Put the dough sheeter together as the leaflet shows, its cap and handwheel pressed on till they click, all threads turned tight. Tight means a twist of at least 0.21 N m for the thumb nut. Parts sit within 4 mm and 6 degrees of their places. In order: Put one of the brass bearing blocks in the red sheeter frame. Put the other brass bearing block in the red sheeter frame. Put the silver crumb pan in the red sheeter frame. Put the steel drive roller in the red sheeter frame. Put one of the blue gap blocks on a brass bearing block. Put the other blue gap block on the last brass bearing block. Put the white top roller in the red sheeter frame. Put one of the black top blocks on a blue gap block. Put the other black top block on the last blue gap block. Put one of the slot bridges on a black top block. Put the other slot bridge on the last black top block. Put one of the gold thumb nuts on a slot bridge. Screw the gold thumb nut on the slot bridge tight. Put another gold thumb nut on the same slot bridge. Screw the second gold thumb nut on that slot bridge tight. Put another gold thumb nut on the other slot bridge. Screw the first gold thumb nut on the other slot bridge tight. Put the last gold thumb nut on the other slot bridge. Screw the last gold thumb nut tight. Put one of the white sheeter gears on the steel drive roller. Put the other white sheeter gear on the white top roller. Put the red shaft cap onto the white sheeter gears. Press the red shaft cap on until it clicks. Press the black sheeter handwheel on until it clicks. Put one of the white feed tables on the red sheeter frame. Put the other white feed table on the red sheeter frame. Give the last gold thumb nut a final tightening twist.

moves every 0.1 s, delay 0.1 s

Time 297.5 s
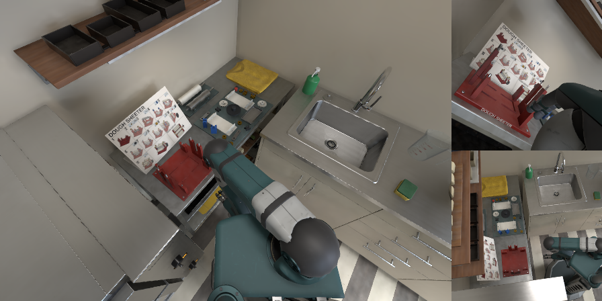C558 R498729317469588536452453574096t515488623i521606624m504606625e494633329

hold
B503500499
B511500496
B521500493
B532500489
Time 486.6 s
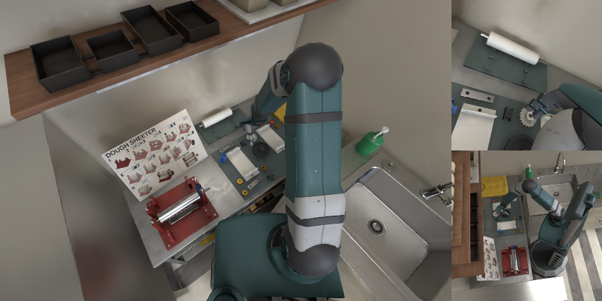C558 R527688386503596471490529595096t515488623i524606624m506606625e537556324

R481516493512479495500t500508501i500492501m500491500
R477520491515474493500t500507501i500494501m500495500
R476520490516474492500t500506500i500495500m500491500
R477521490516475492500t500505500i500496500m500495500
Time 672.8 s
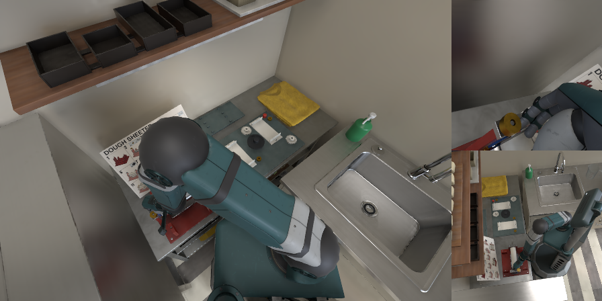C558 R432699303500600500407500537030t516525624i523569626m507569625e482561287

R488499491504491498500i500500499
R491500482509483498500i501503500
R496500484513478498500i501503501
R499500490516476498500
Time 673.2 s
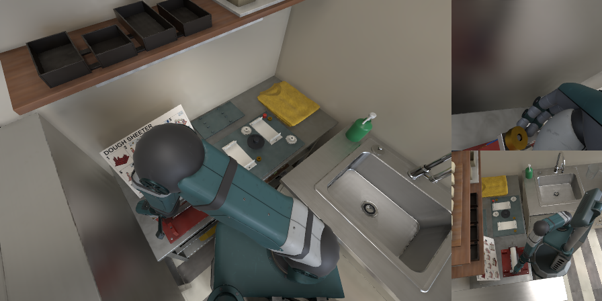C558 R428699299501600509402500521032t515523624i524569625m507570626e480561285

R501501493518475499500
R502501494517478500500t500505500i500494500m500494500
R501500496511486501500
Ri500494500m500494500
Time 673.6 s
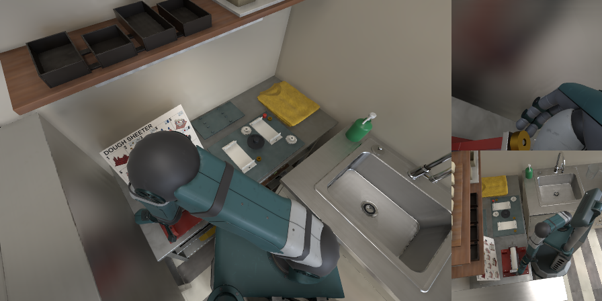C558 R428699297495594533401500487027t516525624i524567626m507567626e479562282

Rt500504500i500494499m500500499
Rt499499500i500494500
Rt500507498i499496499m500494498
Rt501518494i498491496m499488496
Rt503528489i497486494m499484494
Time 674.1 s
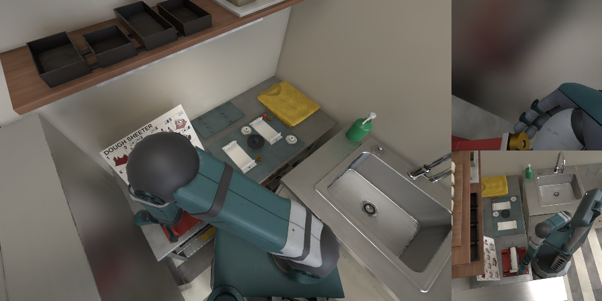C558 R428698297494594535401499485021t516528624i524562626m507565625e479562281

R501500500t503532487i497484494m499483493
Rt503534485i497483493m499481492
R501500500499501500500t503531487i498484494m499482492
R500500501495505499500t501524491i498488496m499486494
R499499502491510499500t501522492
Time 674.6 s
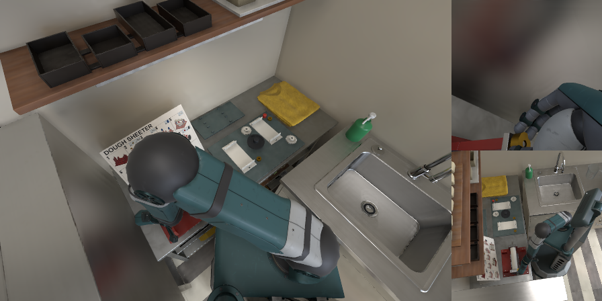C558 R428699297495594533401500487016t516531623i524560625m506565625e479562281

R499499503489513499500t502526490i497489496m500484493
R499499504489514500500t503530487i498487495m500482492
R500499504490514501500t505533485i497485494m500481491
R500500504490514501500i497486494
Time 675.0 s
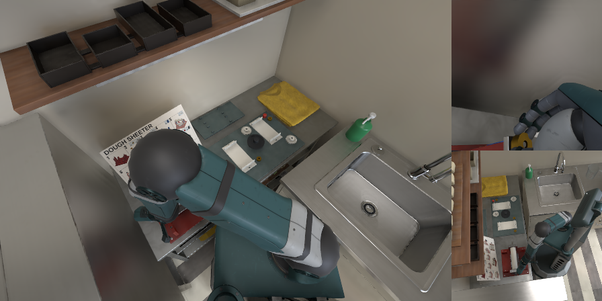C558 R428699297501598519400500506016t514531623i524559624m506565625e479561282

R500500505490514501500
R501500505490514502500
R501500505491514502500
R501500505491514503500
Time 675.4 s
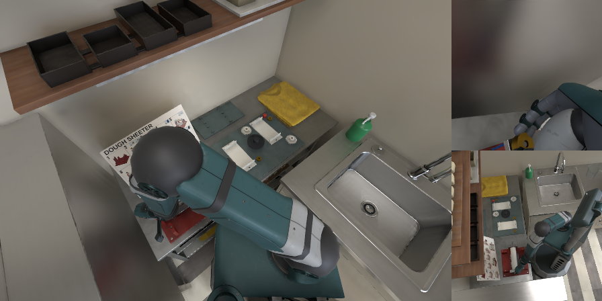C558 R428699298501600505403500525016t512531623i523558624m509565625e480561284

R501500505491514503500t510534485
R502500506491514504500
R502500506491515504500
R502500505491514504500t512534484m496479491
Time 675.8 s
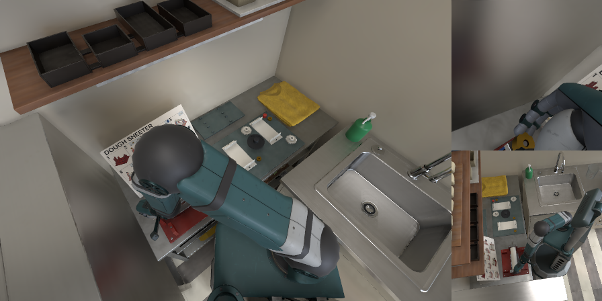C558 R427698298496600492410499544016t510531623i523558624m509565625e480562285

R502500505495509503500
R502500505498504501500
R502500504
hold
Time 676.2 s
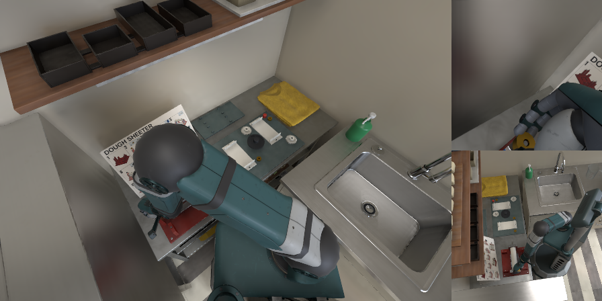C558 R427698298492599487415500552016t511531623i523558624m505566625e480562286

R501500501500500500500t513534484
hold
hold
hold
R500500500500500500500
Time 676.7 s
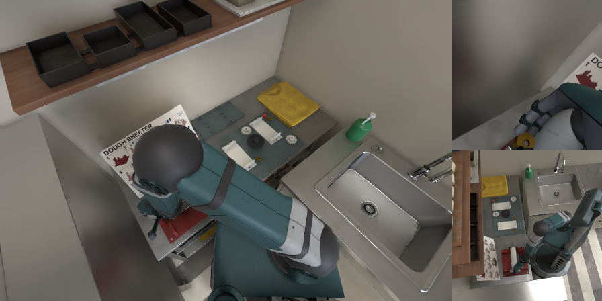C558 R427699297492599487414500552016t512531623i523558624m505566625e480562285

hold
hold
hold
Rt512533485i498488495m500480491
Rt506516495i499494498m501490497
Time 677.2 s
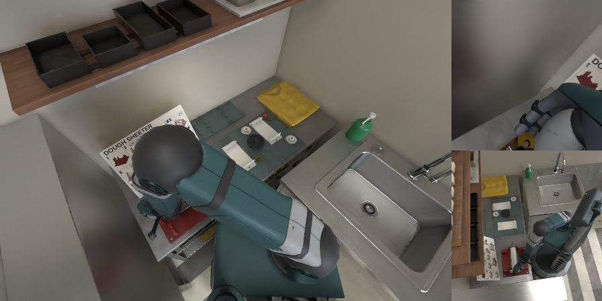C558 R427699297492599487414499551016t512531623i523558624m504566625e480562284

Rt500499500i500501500m501500500
Rt500498500i500502500m500502500
Rt501496500i500504500m499504500
Rt502493500i500509500m500506500
Rt503494501i501509501m501506500
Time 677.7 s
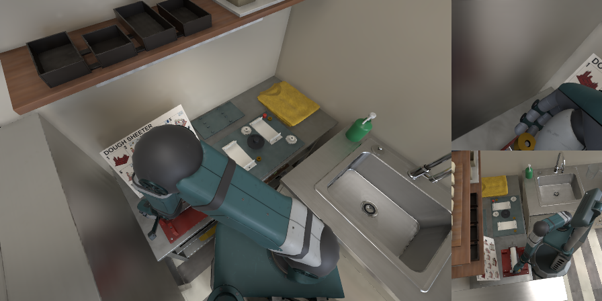C558 R427699297492599487414500551022t512528623i523560624m505569625e480562285

Rt502497501m501502500
R501500501m501500500
R501500502503496498500i500501500m501497500
R501499503508489496500t501500500i500501500
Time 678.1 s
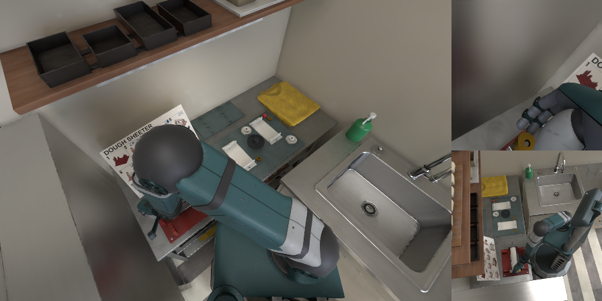C558 R427699297492599487414500552033t514523624i524569625m506573625e480562285

R500499501512483495500
R500500498513480495500
R500500496514479495500
R500500496514479496500
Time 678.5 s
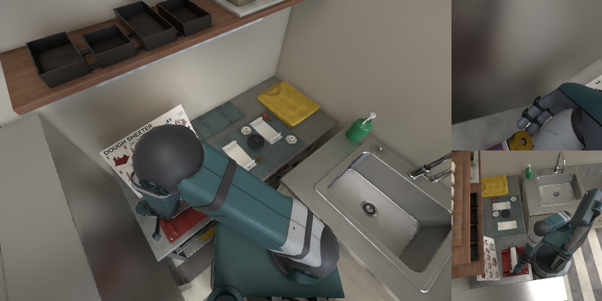C558 R428699298500600501405499531033t515523624i524570625m507571625e480562284

R501500496515479498500
R501500496516479499500t500501500m500499500
R501500497512485500500t500505500i500496500m500495500
Rm500495500
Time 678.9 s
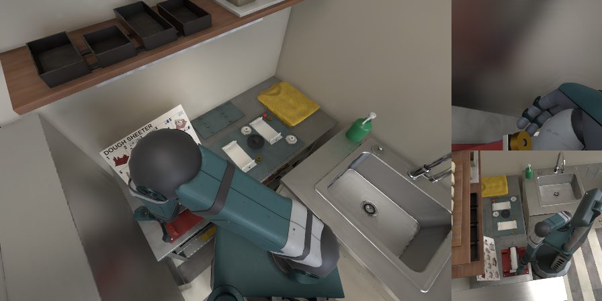C558 R428699297500597524400500499032t515523624i524570625m507570625e479562282

R500500500501499500500t500505500i500496500m500495500
Rt500504500i500496500m500500499
Rt500499500i500496500
Ri500495500
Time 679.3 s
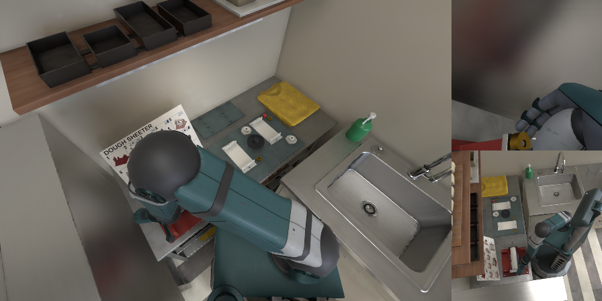C558 R428698297498596529400500493024t515527625i524565625m507567626e479562282

Rt500508498i500497499m500496499
Rt502523493i499491497m499490497
Rt502523493i498491497m499490497
R500500500t502525491i498489496m499489496
Rt502527490i498488496m500486495
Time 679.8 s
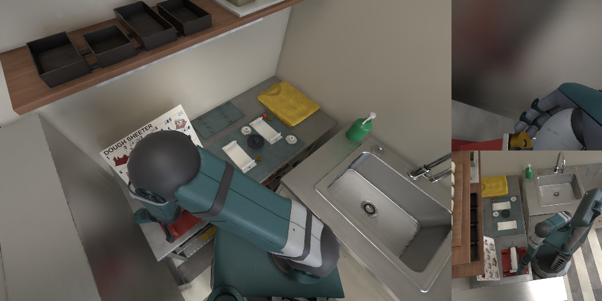C558 R428699297498596528400500493019t516530624i524562625m506566625e479562282

Rt502530488i498486495m500484494
R499500501497503500500t503533485i497486494m500483492
R499500502493509500500t503534484i497486494m499482492
R499499503491512500500t502533484
R499499503490513501500t501532485
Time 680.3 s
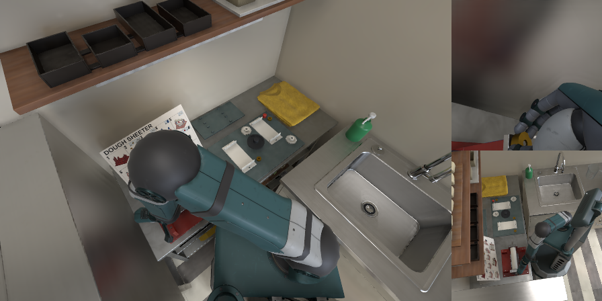C558 R428699297500597524400500499015t517532623i523560624m506566625e479562282

R499499504490514501500
R499499505490515501500
R500500506490515502500
R500499506491514503500
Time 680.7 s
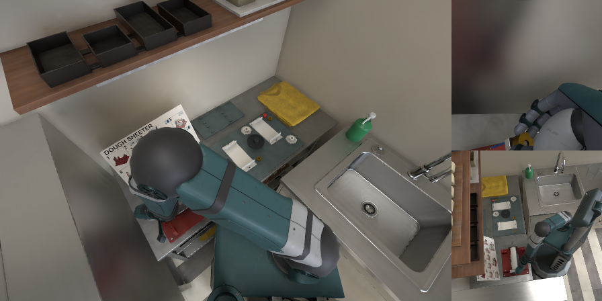C558 R428699297502600509402500519014t515533623i523558623m505566625e480561283

R500499506491514503500i498490496m500481491
R501500507491515503500
R501500507491515504500
R501500507491515504500
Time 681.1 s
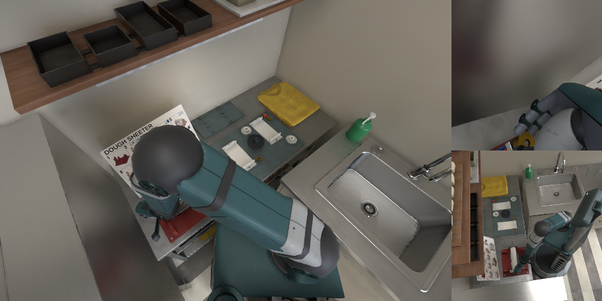C558 R428699298498600496408500538014t512533623i524557623m507567624e480562285

R502500508491515505500t509532485
R502500508492514505500
R502500508494511504500t509533484i497490495m498482493
hold
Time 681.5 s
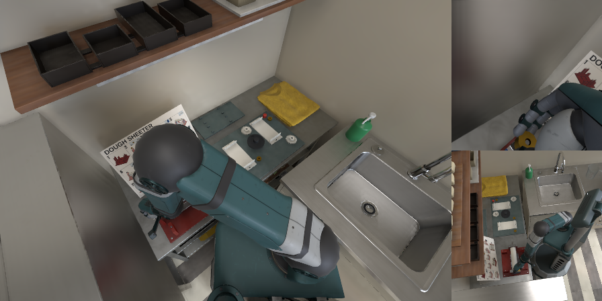C558 R428699298490598485417500555014t509533623i524556623m507567624e480562286

R502500507498503501500
hold
hold
R502500505
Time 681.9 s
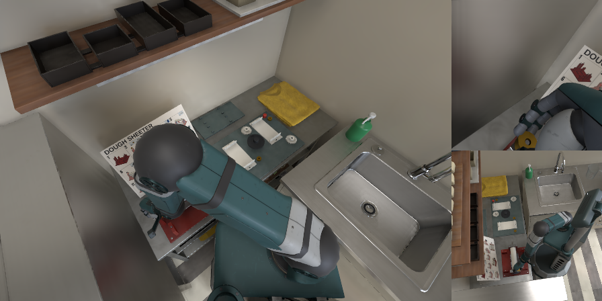C558 R428699298487598483419500559015t509533623i523558624m506568624e480563286

R501500503
R501500504500500500500
R501500504
hold
hold
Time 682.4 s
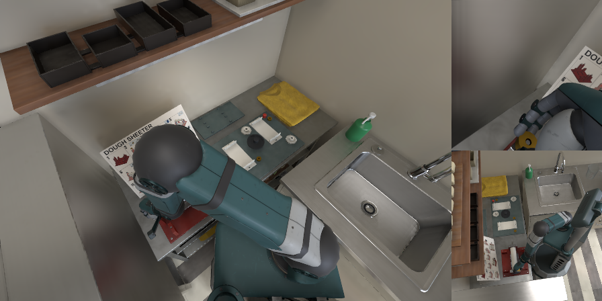C558 R427699297487598483419499558014t508533623i523557623m506568625e480563286

R500500502500500500500
hold
hold
hold
Rt507520493i499494498m500488496
